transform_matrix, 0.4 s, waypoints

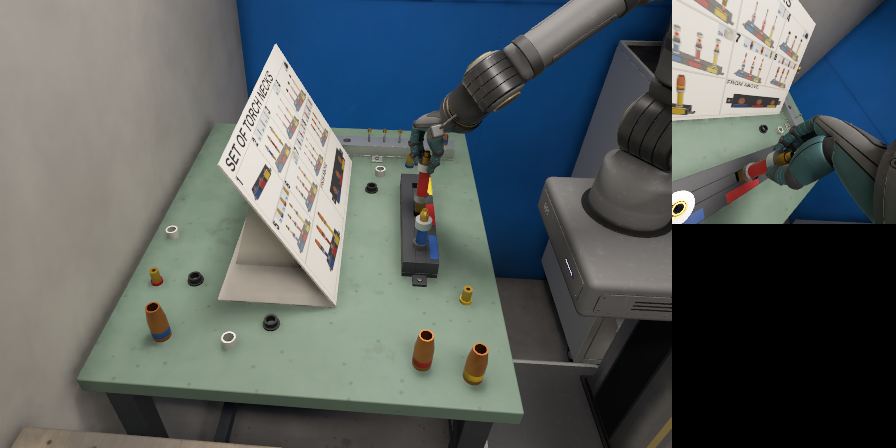R 418 -7 147, 0 0 -100, 50 -87 0, 18, tips 12 24 104, 19 54 105, 5 56 105. Base. Camera 514 737 627, 6 -76 -64, -100 -7 0
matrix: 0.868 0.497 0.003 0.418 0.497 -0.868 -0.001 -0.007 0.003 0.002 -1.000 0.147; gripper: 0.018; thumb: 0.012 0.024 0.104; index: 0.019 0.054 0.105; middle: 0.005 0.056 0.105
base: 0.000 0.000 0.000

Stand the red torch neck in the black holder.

matrix: 0.868 0.497 -0.007 0.420 0.497 -0.868 -0.023 -0.005 -0.018 0.016 -1.000 0.138; gripper: 0.003; thumb: 0.013 0.041 0.099; index: 0.018 0.045 0.102; middle: 0.005 0.047 0.102
